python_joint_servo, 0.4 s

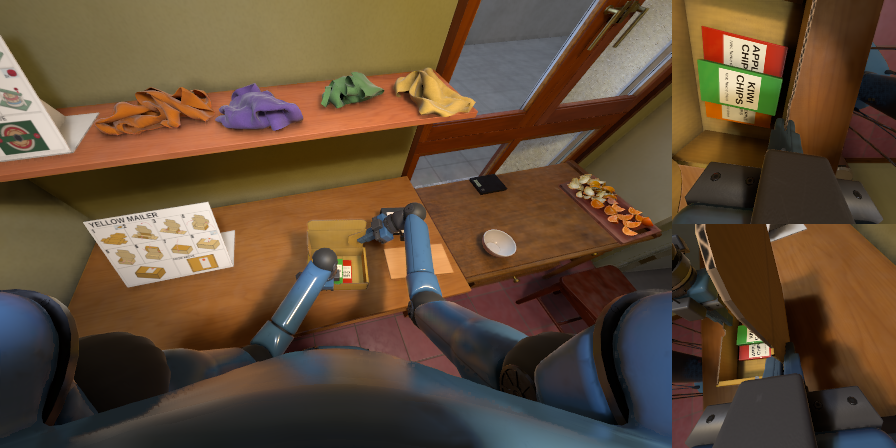R joints 6 19 74 47 -98 -93, 543 -99 158, -3 73 -68, 100 4 0, 7. L joints -31 0 95 0 -95 -58, 390 33 68, 0 0 -100, -100 -2 0, 2. Torso joints 819. Base. Head 0 56. Camera 102 0 913, 56 0 -83, 0 -100 0
right.servo_j([0.100, 0.331, 1.288, 0.823, -1.709, -1.627])
right.gripper.move(0.007)
left.servo_j([-0.535, 0.007, 1.653, -0.003, -1.660, -1.015])
left.gripper.move(0.002)
torso.move(0.819)
base.move(0.000, 0.000, 0.000)
head.move(-0.001, 0.977)

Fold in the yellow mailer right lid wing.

right.servo_j([0.098, 0.325, 1.290, 0.820, -1.694, -1.625])
right.gripper.move(0.000)
left.servo_j([-0.368, -0.070, 1.864, 0.117, -1.742, -1.156])
left.gripper.move(0.046)
head.move(0.002, 0.977)
